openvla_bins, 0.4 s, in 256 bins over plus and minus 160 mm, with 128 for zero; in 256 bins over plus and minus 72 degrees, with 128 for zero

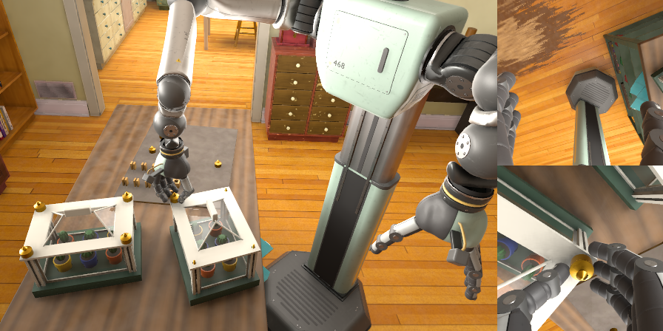R -203 82 977, -8 78 62, -87 -36 35, 24, tips 0 -20 145, 23 18 147, 0 21 147, -23 17 147. L 290 162 588, -6 78 62, -91 -30 29, 126, tips 0 76 145, 23 -74 147, 0 -74 147, -23 -74 147. Base. Camera 847, 6 -79 -61

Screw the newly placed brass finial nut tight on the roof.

127 129 127 123 193 179 11 128 137 125 128 122 127 128 122 126 128 122 127 128 128 128 128 128 128 255 128 128 128 128 128 128 128 128 128 128 128 128 128 128 128
